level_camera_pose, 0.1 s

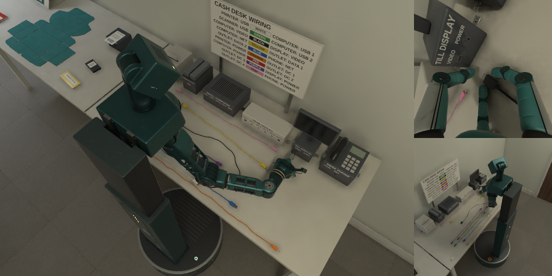R 362 1269 649, 46 66 59, -41 75 -53, 37, tips 0 -26 152, 24 14 152, -23 13 152. Base. Camera 1292, -2 85 53, 100 3 0
R591817412546566559459575447037t500500500i500500500m500500500 B500500500

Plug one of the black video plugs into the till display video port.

R590817412545567559459574447044t500501500i504503501m496503502
